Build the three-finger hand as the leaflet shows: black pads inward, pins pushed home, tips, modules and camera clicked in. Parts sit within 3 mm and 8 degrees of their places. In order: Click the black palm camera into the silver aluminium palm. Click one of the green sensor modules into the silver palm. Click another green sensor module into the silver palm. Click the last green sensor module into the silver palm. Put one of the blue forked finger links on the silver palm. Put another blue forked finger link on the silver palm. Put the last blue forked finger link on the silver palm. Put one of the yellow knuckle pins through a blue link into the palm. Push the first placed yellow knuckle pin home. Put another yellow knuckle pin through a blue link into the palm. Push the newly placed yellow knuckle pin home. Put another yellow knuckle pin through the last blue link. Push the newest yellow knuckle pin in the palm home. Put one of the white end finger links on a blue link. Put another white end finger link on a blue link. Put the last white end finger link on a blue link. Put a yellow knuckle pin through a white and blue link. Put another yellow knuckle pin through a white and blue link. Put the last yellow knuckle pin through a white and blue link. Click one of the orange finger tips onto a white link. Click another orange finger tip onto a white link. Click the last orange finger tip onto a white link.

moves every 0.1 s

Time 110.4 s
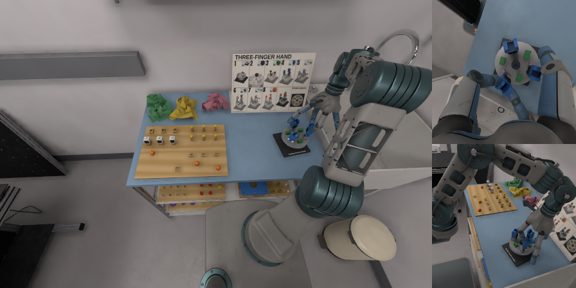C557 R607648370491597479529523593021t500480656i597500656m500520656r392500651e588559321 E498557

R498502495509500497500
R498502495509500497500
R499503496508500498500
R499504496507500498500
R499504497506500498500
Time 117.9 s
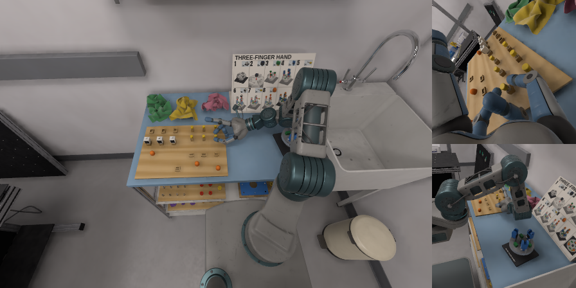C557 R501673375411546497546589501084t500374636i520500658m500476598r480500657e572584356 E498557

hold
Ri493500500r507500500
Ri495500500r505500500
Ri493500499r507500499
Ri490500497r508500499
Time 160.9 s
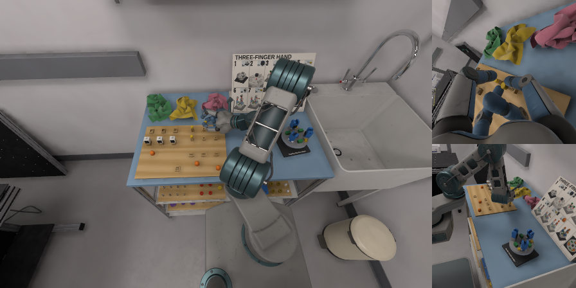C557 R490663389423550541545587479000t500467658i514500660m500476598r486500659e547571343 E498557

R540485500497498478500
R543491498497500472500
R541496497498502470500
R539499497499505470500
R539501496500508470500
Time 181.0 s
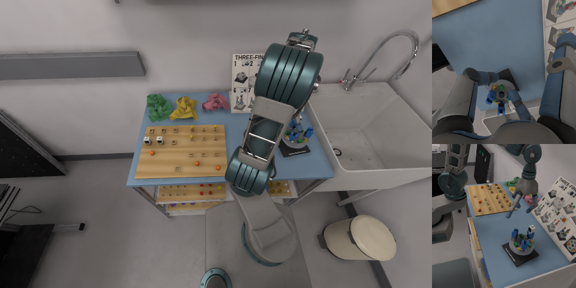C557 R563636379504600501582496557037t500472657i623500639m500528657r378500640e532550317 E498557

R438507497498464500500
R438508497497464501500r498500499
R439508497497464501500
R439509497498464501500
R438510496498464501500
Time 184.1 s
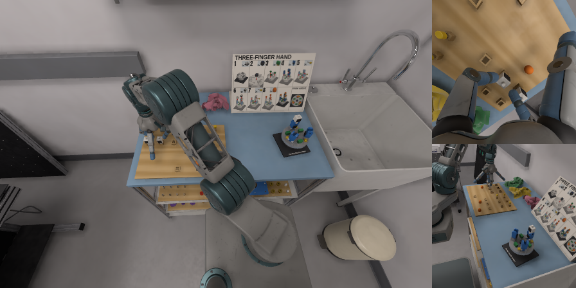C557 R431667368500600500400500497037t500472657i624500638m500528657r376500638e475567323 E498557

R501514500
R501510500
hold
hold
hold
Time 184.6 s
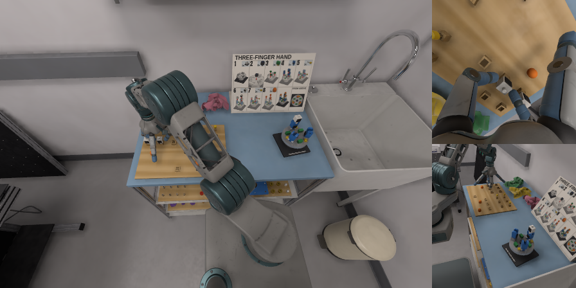C557 R432671368500600501400500497037t500472657i624500638m500528658r376500638e475568324 E498557

Rt500505500m500495500
hold
Rt500505500m500495500
Rt500505500m500495500
Rt500504499m500494498
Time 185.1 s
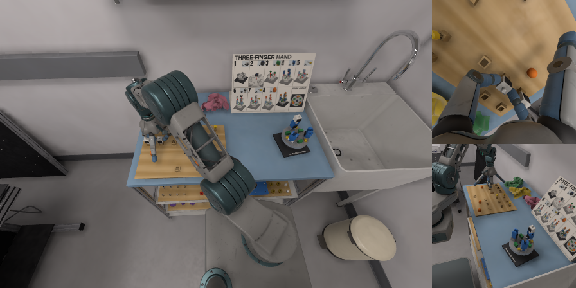C557 R432671368500600501400500497025t500479658i624500638m500522658r376500638e475568323 E498557

Rt500512494i497500502m500481491r503500503
Rt500518490i494500505m500472483r507500506
Ri493500506m500474485r507500506
R500500500i493500505m500473484r507500506
Rt500517491i493500505m500472483r507500505
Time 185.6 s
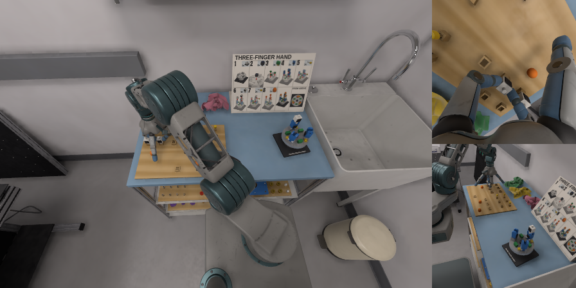C557 R432671368500600501400500497020t500481656i616500645m500520657r383500645e475568323 E498557

R500495500i493500505m500471482r507500505
R500486500i493500505r507500505
R505477501500501500500i493500505r507500505
R513470501500503500500i493500504r507500505
R527468502500511499500i493500504r505500503
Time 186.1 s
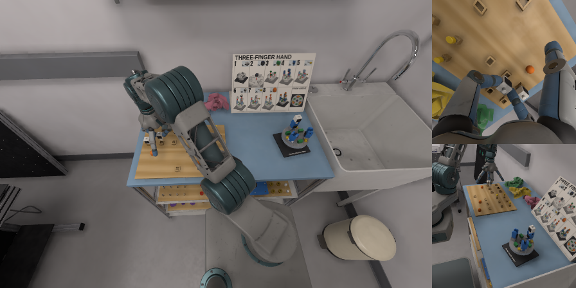C557 R435660369500600501400500500020t500481656i606500651m500520657r393500652e478564321 E498557

R542469503501522498500i492500504r501500501
R551472503501532498500i492500504r498500499e527480483
R555476503501541497500r500500499e525484483
R555481502500546497500r498500499e522487485
R554484502500548496500
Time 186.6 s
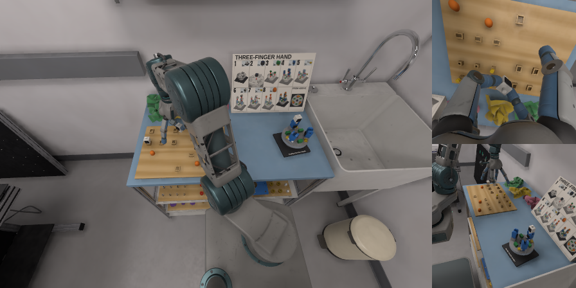C557 R462648370504600502422502563020t500481656i598500655m500520657r393500651e492554313 E498557

R555485501501548495500r503500502
R555486501501547495500r501500500
R555487501501547495500r499500499
R556488501501548495500r499500499
R556488500502548494500r503500502
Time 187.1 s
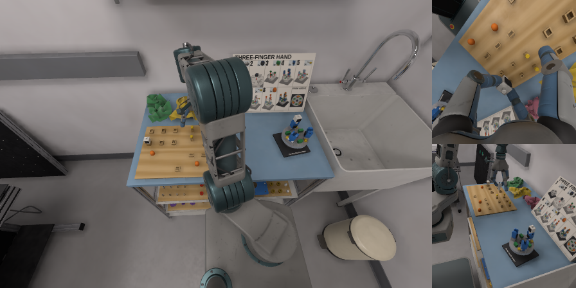C557 R491640371512599497498504600020t500481656i598500656m500520657r393500651e501551308 E498557

R557489499503547494500
R557490499503547494500
R558490499504547494500
R558491499505546494500r499500499
R559492497505546494500
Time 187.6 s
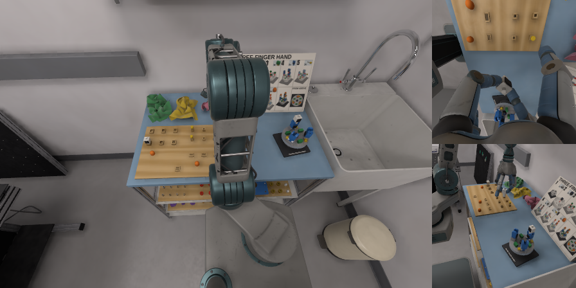C557 R521635370516598492574494567020t500481656i598500656m500520657r397500653e508549308 E498557

R559492497505547494500
R559493497506547495500r502500501
R560494496506546495500
R560494496506546495500r504500502
R560496496506547494500
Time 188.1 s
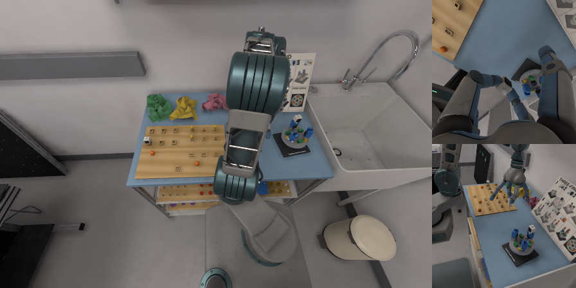C557 R553632368515598488598483486020t500481656i598500656m500520657r398500654e517550312 E498557

R559497495505546494500
R559499494504542495500r502500501
R558502493503535496500
R552508493502525497500
R541513494502515498500e519507511
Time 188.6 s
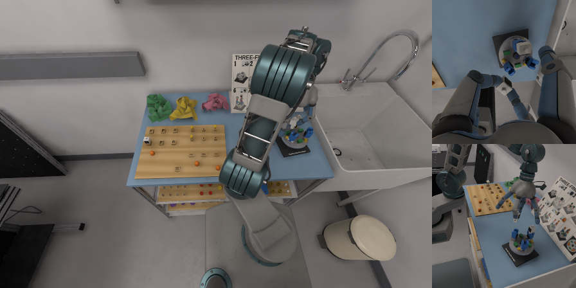C557 R582633364513598484569479430020t500481656i598500656m500520657r400500655e531552320 E498557

R526516496501507499500
R511517497
R503514498
R500507500
hold
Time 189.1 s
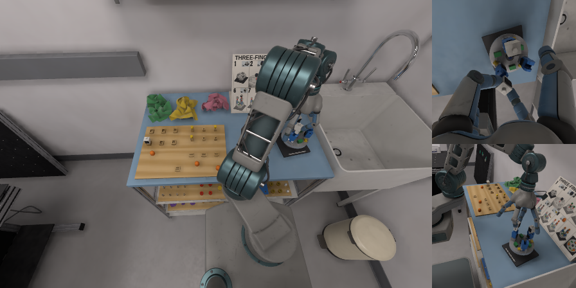C557 R587640363513598484566479428020t500481656i598500656m500520657r401500655e535554323 E498557

R500500500
hold
hold
hold
R499500500500500499500
R499500500500500498500
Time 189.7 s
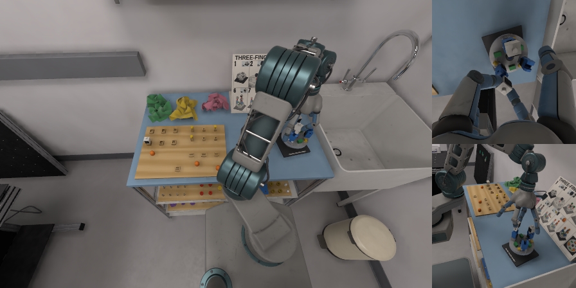C557 R587640363514598484566479428020t500481656i598500656m500520657r401500655e534554323 E498557

R498501500
R498503501
R499503502
R499503502
R498502502501500501500
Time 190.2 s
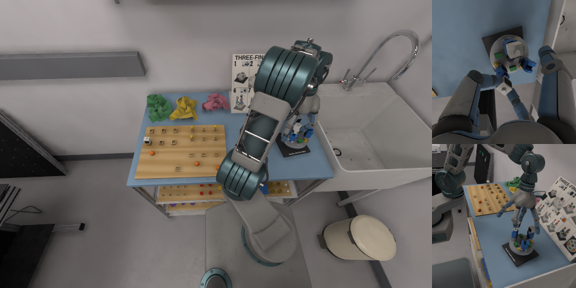C557 R586641364515598484566478428020t500481656i598500656m500520657r401500655e534554323 E498557

R499501501502500502500
R501501499505500504500
R503502497507500506500
R504503496508500507500
R504503496507500507500
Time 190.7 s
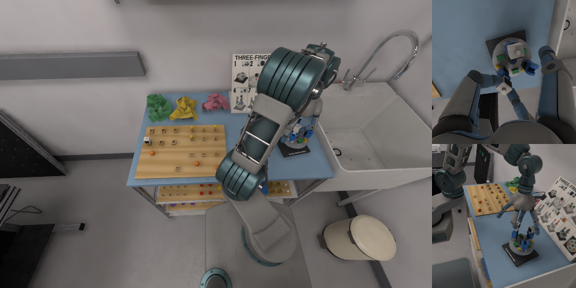C557 R586642364508599493567490426020t500481656i598500656m500520657r401500655e535553319 E498557

R503504496506500506500
R502504497505500504500
R501505498
R501505499501500501500
R501505500
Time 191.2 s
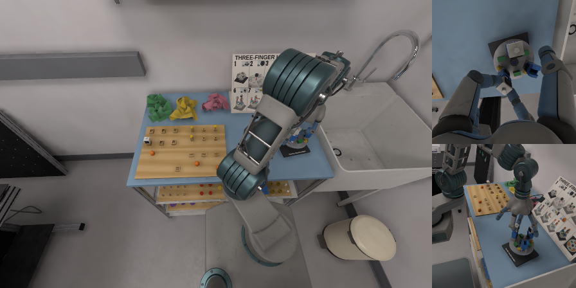C557 R587645363501600500567499426020t500481656i598500656m500520657r401500655e538553317 E498557

R501504500
R500503500
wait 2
Rt500513494m500477487r501500500
Rt500504498m500492496
Rt500499500m500501500r499500500
Rt500497500m500503500r499500500
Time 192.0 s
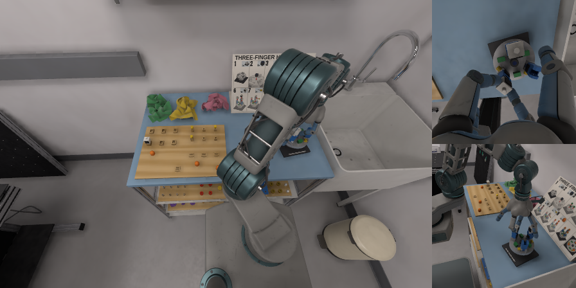C557 R587646363501600500567499426023t500479656i598500656m500521657r401500655e538553317 E498557

Rt500495500m500505500
R500499500t500493500i513500493m500506500r488500493
R500490500t500494501i518500489r486500491
R499481500t500497501i518500489r486500491
R496481500i516500489r488500491
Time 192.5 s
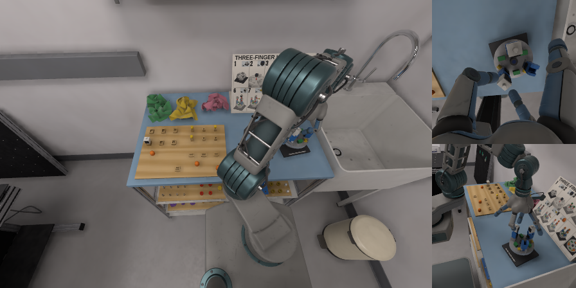C557 R587641363501600500567499426036t500472657i614500646m500527657r387500647e537552316 E498557

R490487502i511500492r488500491
R477493504500499500500i507500494
R463497505500498500500r494500495
R449500506500496500500i502500498
R442503507500493500500
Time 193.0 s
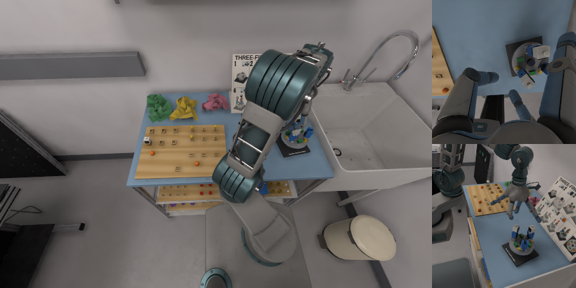C557 R569639365502600500570499429036t500472657i623500639m500528657r377500639e528550312 E498557

R439505507499491500500r499500499
R438505507499491500500
R438506506499491501500
R438507505499490501500
R438507505498490501500
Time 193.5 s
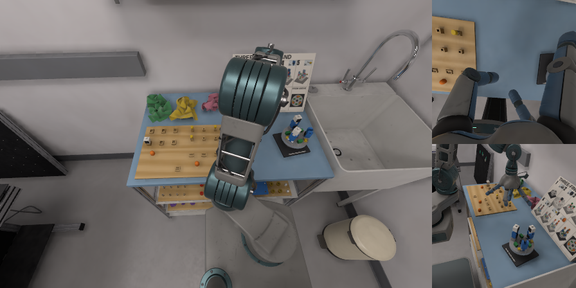C557 R537642368502600498582498442036t500472657i624500638m500528657r376500638e515549306 E498557

R437507504498490501500
R437508503499490501500
R438508503499490501500
R438508502500490501500e479506501
R439509502500490501500
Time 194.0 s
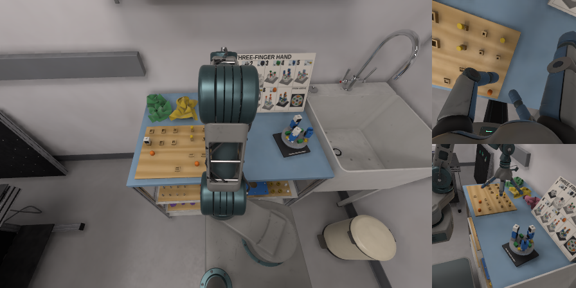C557 R504646369502600496591497458036t500472657i624500638m500528657r376500638e505551306 E498557

R438509501500489501500
R439509502501489501500
R439510501501489502500
R438510499502488502500
R438510500502488501500
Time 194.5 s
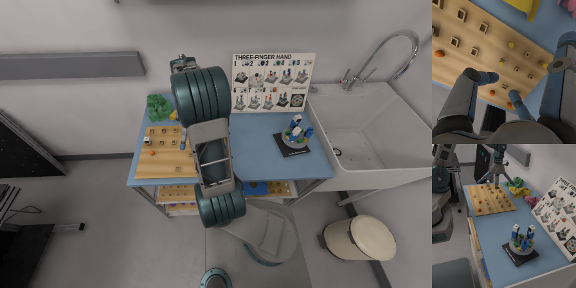C557 R471651370501600498597499477036t500472657i624500638m500528657r376500638e493555309 E498557

R438510500502489501500
R438510499502489501500
R439511498502488501500
R439511498501489501500
R440512498501490501500
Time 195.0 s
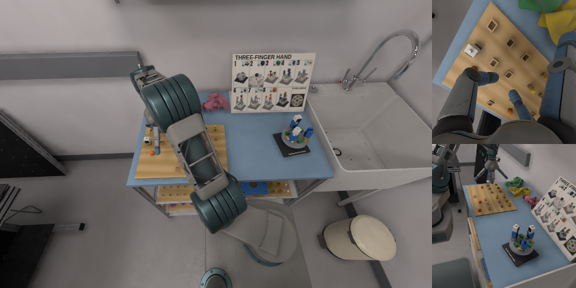C557 R438657369501600500600499497036t500472657i624500638m500528657r376500638e478563314 E498557

R444511498501493501500
R450511498501495501500
R460510499
R471509500500499501500
R484509500
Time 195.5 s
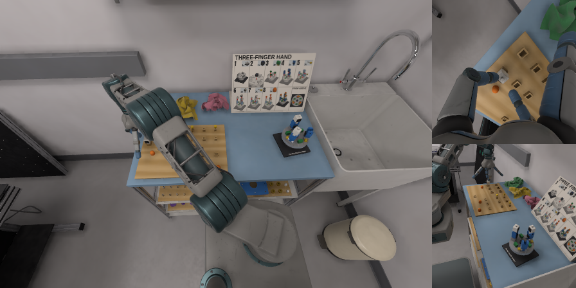C557 R417662368501600500600499504036t500472657i624500638m500528657r376500638e465575318 E498557

R493510500
hold
hold
hold
hold
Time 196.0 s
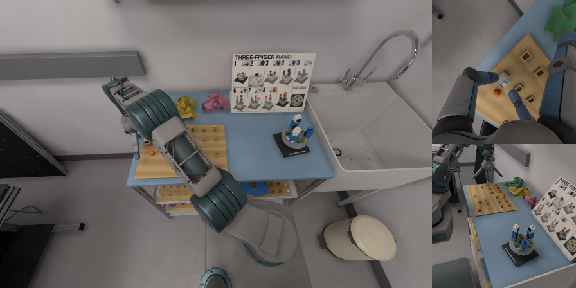C557 R416664368500600500600500504036t500472657i624500638m500528657r376500638e463577319 E498557

R501507501
R501514501e498506499
R501516500e497507499
R500513500
R501507500
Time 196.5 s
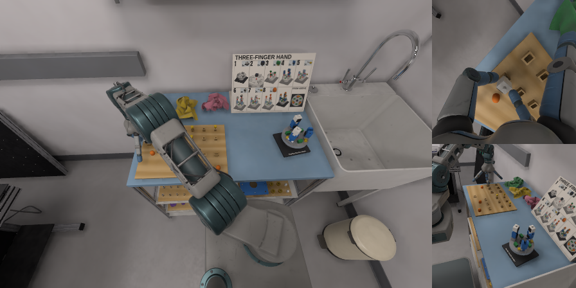C557 R416670368500600500600500504036t500472657i624500638m500528657r376500638e462579319 E498557

hold
R500500500
hold
hold
Rt500504500m500496500
hold
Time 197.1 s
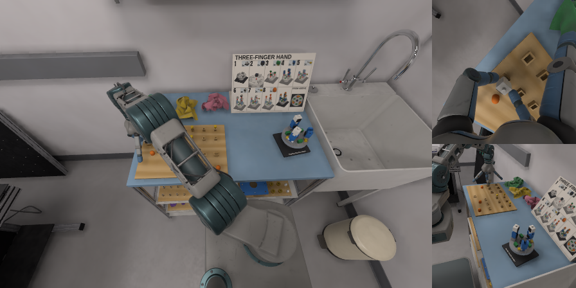C557 R416671368500600500600500504033t500474657i624500638m500526657r376500638e462580319 E498557

Rt500504500
Rt500505500m500496500
Rm500496500
Rt500504500m500496500
Rt500504498m500493497
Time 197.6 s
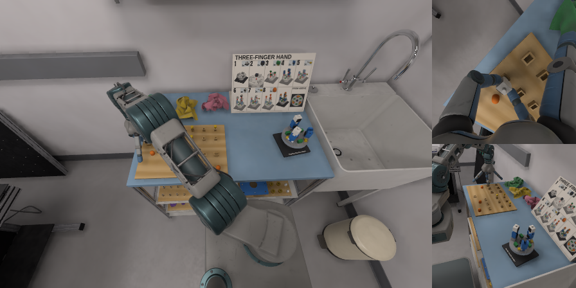C557 R416671368500600500600500504024t500479658i624500638m500522658r376500638e462580319 E498557

Rt500513493i497500503m500479489r503500503
Rt500521487i493500506m500469480r507500506
Rt500518490i493500506m500472483r507500506
R500495500t500518490i493500506m500471482r507500506
R500487500t500519489i493500505m500468480r507500505
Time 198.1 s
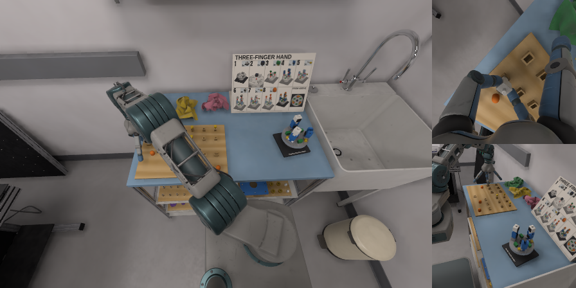C557 R416669368500600500600500504020t500482656i616500645m500520656r384500645e462579319 E498557

R505481500t500520489i493500505m500467479r507500505
R513480500500501500500i493500505r507500505
R526480502500503500500i493500505r507500505
R540480503500505501500i493500504r507500505
R552480503500508501500i496500502m500468479r504500502
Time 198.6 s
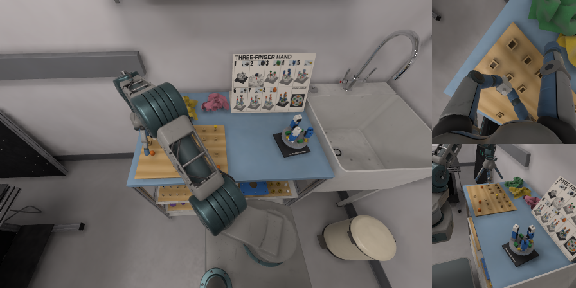C557 R429659369499600501600501498020t500482656i606500652m500520656r394500652e470570316 E498557

R558481503500512501500i499500500r500500499
R560482503500517500500t500519489i497500502r497500498
R561483503499520500500i495500503r498500498
R561484502499521500500r504500502
R562486502499521500500i498500501m500467479r504500502
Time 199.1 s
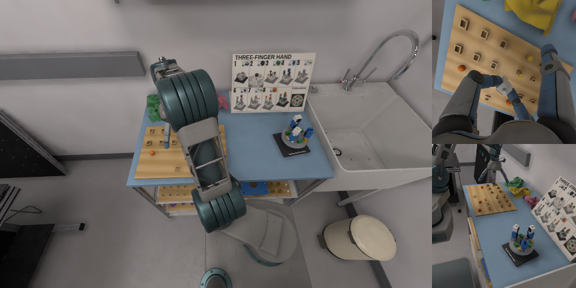C557 R460650370497600502594503467020t500482656i601500655m500520656r394500652e487557309 E498557

R562486502499521500500t500520489r506500503
R562487502499522500500m500467478r505500503e523492489
R562487502499522500500e520493490
R561487500499521499500t500519489i499500500r504500502
R562488500500521499500
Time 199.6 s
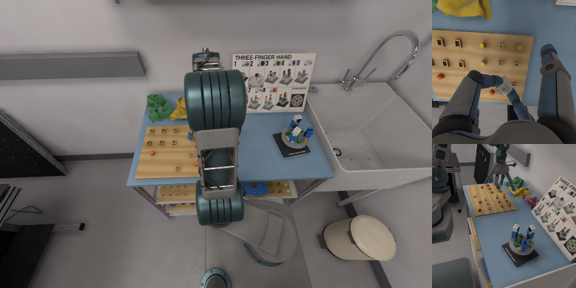C557 R492644371497600502574503433020t500482656i601500655m500520656r401500655e499552304 E498557

R562489500501521499500m500468479r501500500
R561489500501520499500i497500501m500467478r501500500
R561489499502520500500
R562490499503521500500
R562490498503521500500
